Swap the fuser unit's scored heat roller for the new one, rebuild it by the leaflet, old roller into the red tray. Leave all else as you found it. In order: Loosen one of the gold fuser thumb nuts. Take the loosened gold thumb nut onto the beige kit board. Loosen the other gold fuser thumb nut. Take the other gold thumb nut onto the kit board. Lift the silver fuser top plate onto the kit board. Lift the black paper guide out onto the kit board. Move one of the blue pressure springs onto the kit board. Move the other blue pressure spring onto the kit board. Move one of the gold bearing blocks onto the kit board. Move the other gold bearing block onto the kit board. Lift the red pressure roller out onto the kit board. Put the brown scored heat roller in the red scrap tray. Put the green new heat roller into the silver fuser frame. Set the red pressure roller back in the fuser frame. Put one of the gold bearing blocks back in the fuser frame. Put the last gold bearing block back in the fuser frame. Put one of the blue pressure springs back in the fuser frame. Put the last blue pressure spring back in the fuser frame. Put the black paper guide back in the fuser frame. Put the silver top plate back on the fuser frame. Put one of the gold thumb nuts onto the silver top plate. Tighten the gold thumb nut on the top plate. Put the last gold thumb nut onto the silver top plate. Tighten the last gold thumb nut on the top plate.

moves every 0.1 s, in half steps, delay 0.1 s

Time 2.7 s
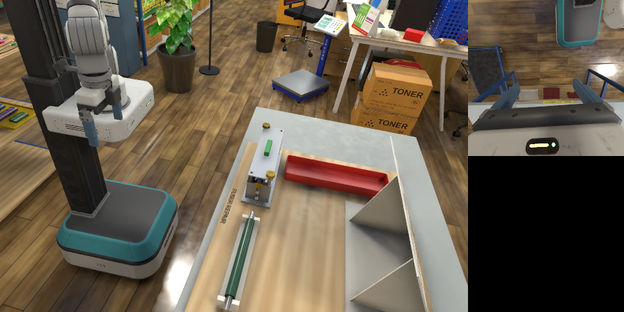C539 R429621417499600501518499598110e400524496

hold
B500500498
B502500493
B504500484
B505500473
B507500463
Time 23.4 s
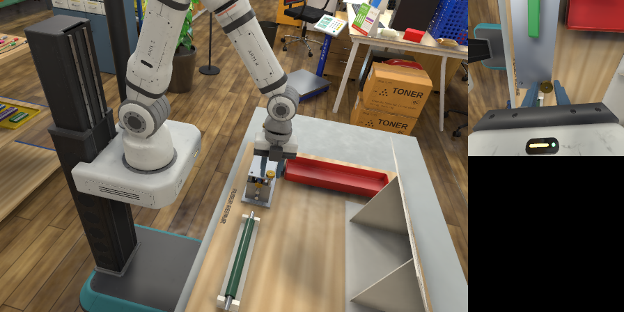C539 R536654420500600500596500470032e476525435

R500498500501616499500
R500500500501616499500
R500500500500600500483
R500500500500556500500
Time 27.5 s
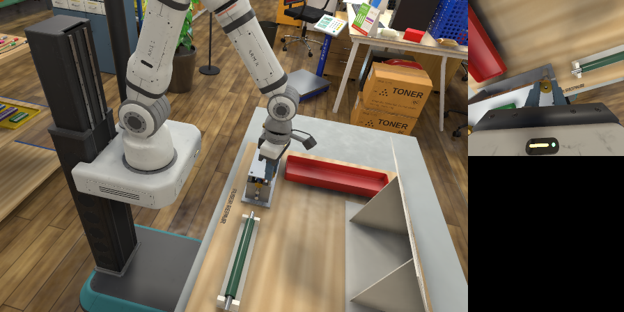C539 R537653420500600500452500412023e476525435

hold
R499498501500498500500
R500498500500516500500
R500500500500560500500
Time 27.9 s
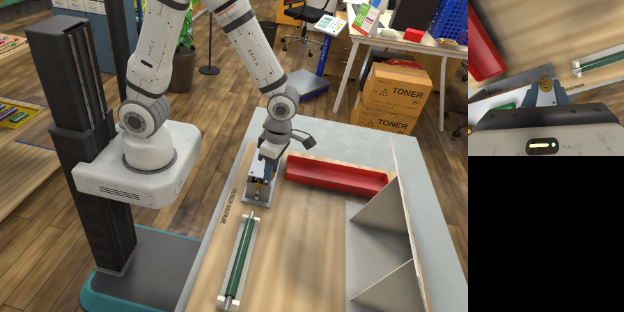C539 R536653420500600500452500412032e476525435

R500500500501598501500
R500500500503614500500
R500500500501618499500
R500500500500618500500
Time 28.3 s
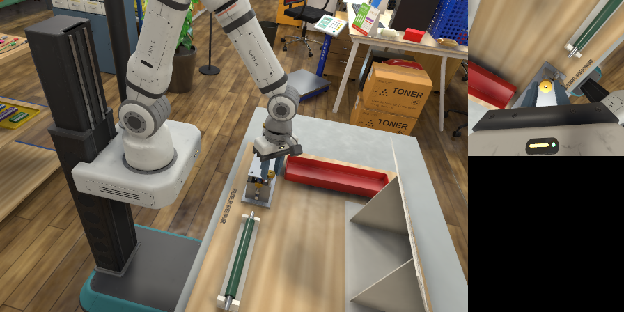C539 R536653420500600500404500474032e476525435

R500500500500616500500
R500500500501616501500
R500498500501616501500
R500498500500618500500
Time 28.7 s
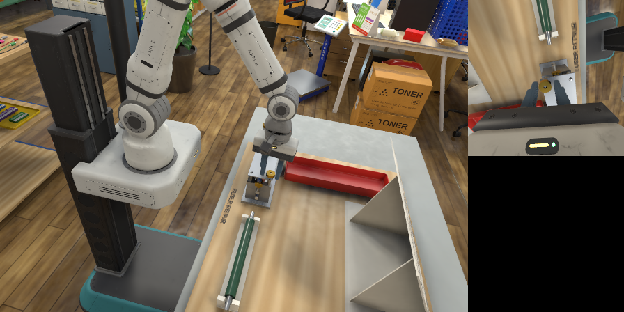C539 R536653420500600500416500555032e476525435

R500500500501618499500
R500500500501616499500
R500500500501616501500
R500500500501616501500
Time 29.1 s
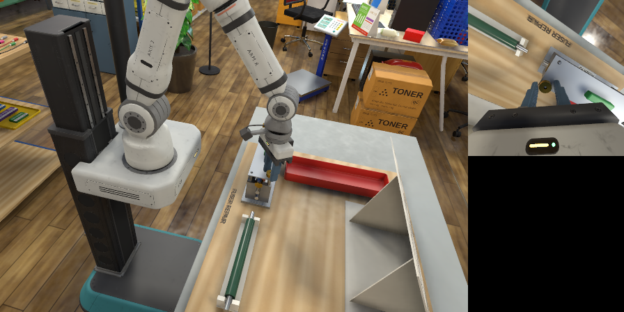C539 R536653420500600500475500597032e476525435

R500500500501618499500
R499500499501618499500
R499500501500616500500
R500500500501616501500
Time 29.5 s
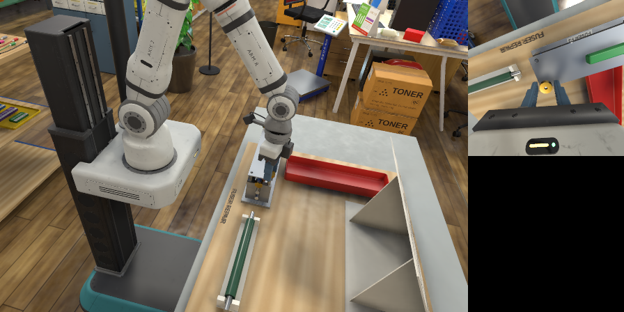C539 R536653420500600500564500577032e476525435

R500500500503616500500
R500498500501618499500
R500498500500618500500
R500500500500616500500
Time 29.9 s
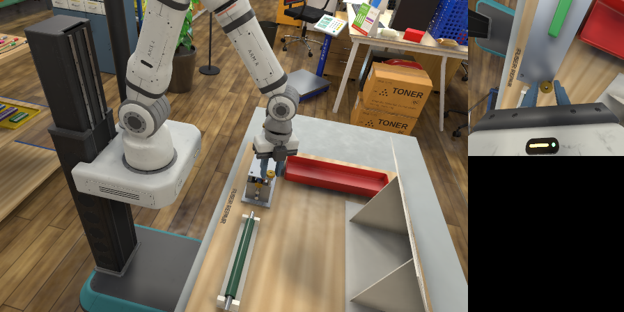C539 R536653420500600500600500502032e476525435

R500500500501616499500
R500500500501616499500
R500500500503616500500
R500500500501618501500
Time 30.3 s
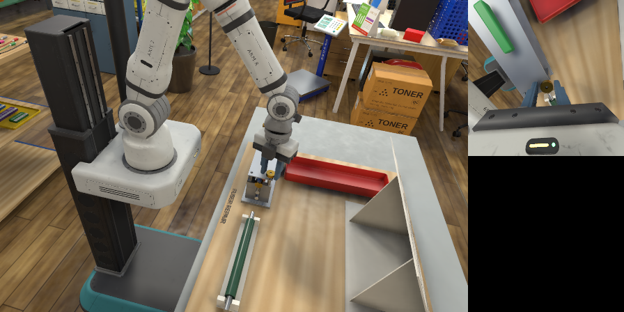C539 R536653420500600500576500435032e476525435

R500500500500600500483
R499500501500556500500
hold
hold
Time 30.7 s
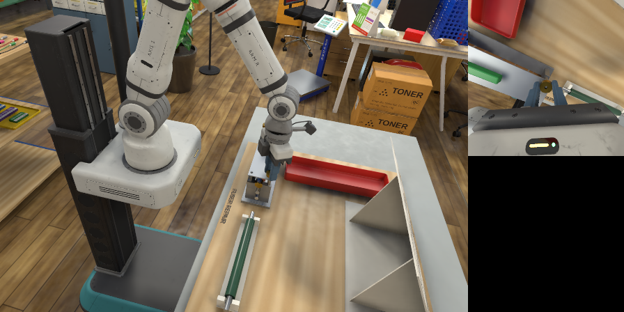C539 R536653420500600500528500404023e476525435

hold
hold
R497500503500482500500
R497500503500438500500
R497500503500400500500
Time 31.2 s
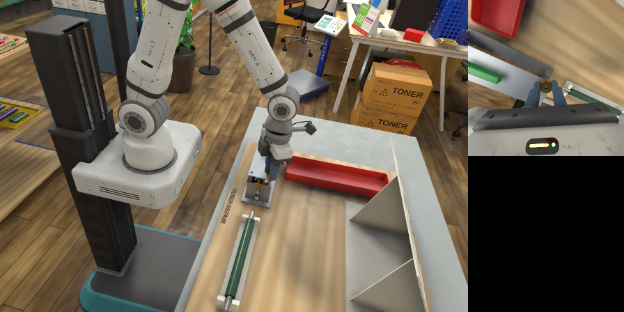C539 R536653420500600500537500407023e476525435

R497498503497384500500
R497498503497382500500
R497498503500380500500
R497498503500380500500
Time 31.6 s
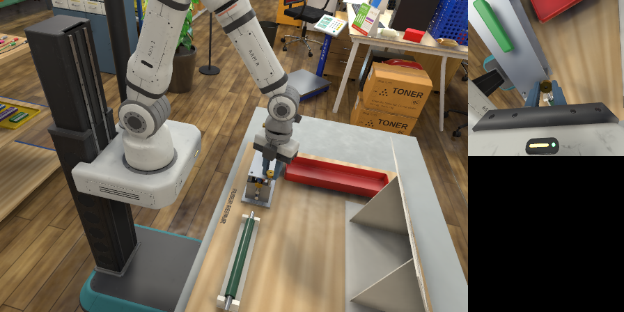C539 R536653420500600500593500463023e476525435

R497498503500380500500
R497498503499380501500
R497498503497380500500
R497498503497382500500
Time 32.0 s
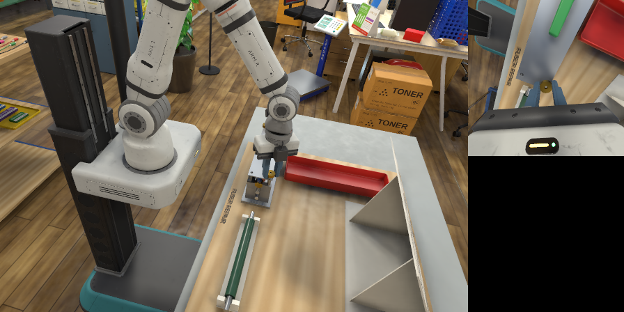C539 R536653420500600500589500545023e476525435

R497498503499382501500
R497498503499380501500
R497498503499380501500
R497500503499380501500
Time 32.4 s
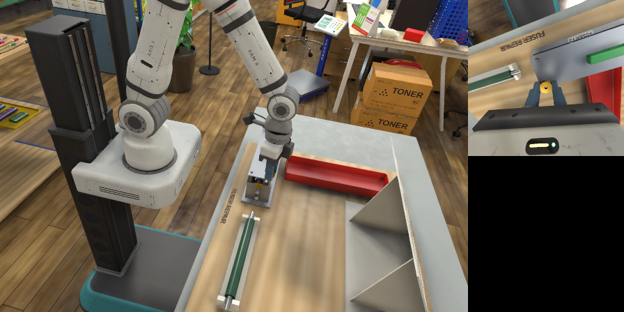C539 R536653420501600500525500597023e476525435

R497500503499380501500
R497498503499380501500
R497498503497380500500
R499498501497380500500
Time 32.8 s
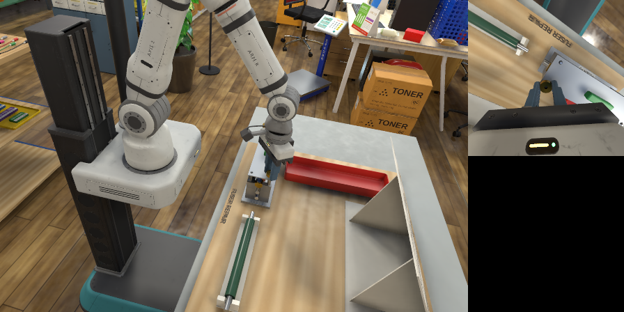C539 R536653420500600501444500583023e476525435

R499500501497380500500
R497500503497380500500
R497500503497380500500
R497498503499382499500
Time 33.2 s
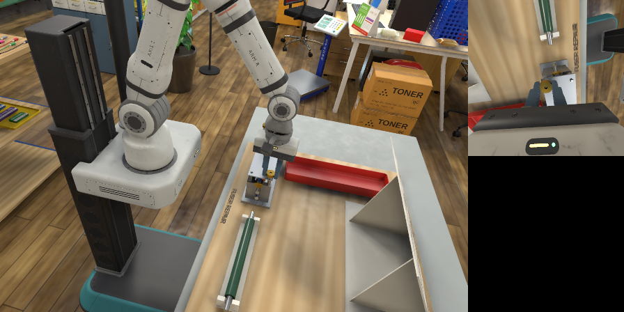C539 R536653420500600500401500513023e476525435

R497498503500382500500
R497498503499380501500
R497500503500380500500
R497500503500398500500
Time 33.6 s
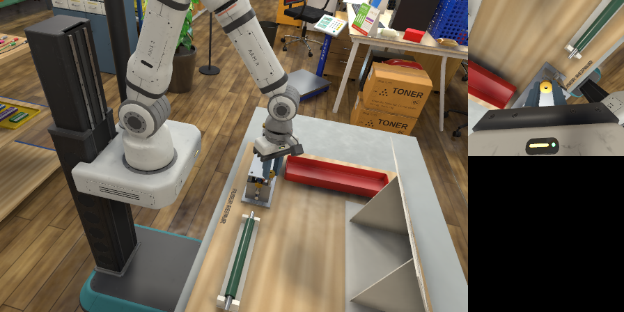C539 R536653420500600500424500435023e476525435

R497500503500442500500
R497500503500478500500
hold
hold
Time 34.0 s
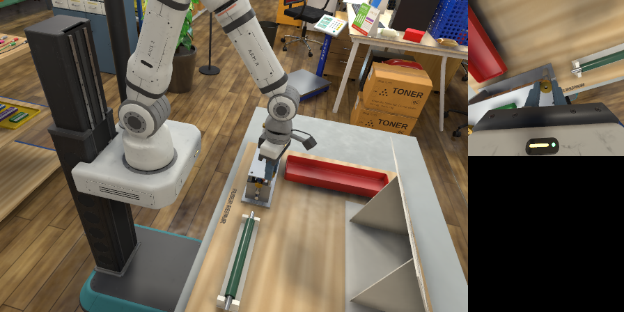C539 R536653420500600500452500412023e476525435

R500500500500500500500
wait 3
R499500501500500500510
R499500501500500500509
hold
hold
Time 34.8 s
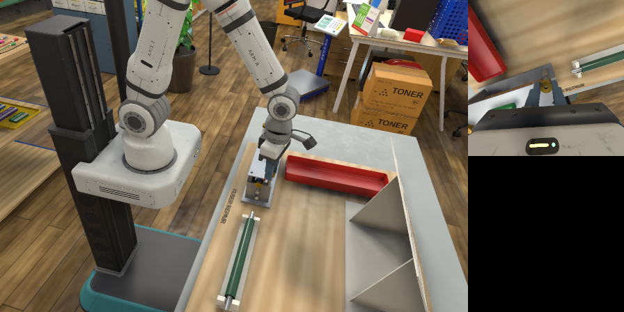C539 R536653420500600500452500412025e476525435

R500498500500510500500
R500498500500550500500
R500500500500592500500
R500500500500612500500
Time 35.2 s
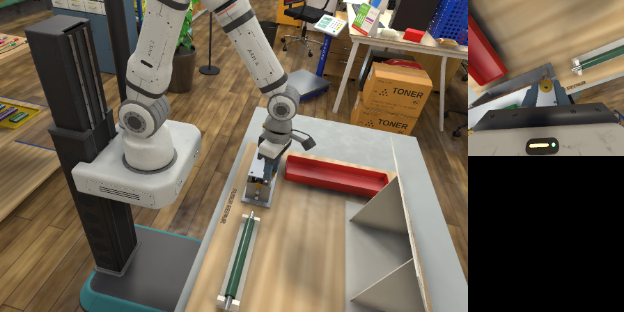C539 R536653420500600500440500420032e476525435

R500500500500616500500
R500500500501616499500
R500500500503616500500
R499500499503618500500
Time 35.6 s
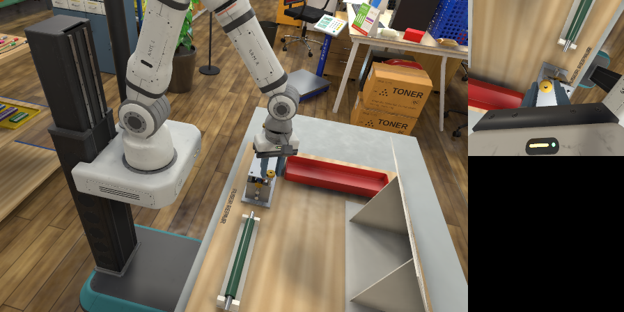C539 R536653420500600500400500500032e476525435

R500500500501618501500
R500500500500616500500
R500500500500616500500
R500498500500616500500
